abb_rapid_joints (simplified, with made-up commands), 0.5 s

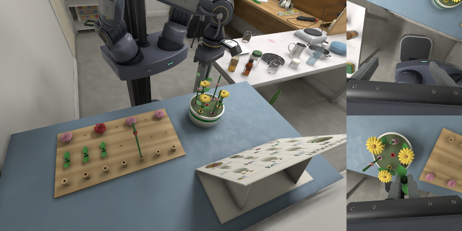R joints -14 44 19 73 -31 79 31, 522 -36 247, -1 0 -100, 15 -99 0, 14. L joints -32 -8 -6 110 -19 87 28, 297 193 351, 0 0 -100, 0 -100 0, 110. Torso joints 575. Camera 863 -456 632, -49 41 -76, 59 81 6
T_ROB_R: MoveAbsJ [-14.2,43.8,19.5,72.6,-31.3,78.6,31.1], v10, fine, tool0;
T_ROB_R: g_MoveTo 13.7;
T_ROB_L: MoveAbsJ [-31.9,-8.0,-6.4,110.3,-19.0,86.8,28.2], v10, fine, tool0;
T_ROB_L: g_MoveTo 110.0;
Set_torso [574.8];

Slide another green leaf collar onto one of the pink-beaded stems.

T_ROB_R: MoveAbsJ [-21.7,51.6,20.7,59.8,-32.3,85.0,30.1], v150, fine, tool0;
T_ROB_R: g_MoveTo 0.1;
T_ROB_L: MoveAbsJ [-31.9,-8.0,-6.5,110.4,-19.0,86.7,28.2], v10, fine, tool0;
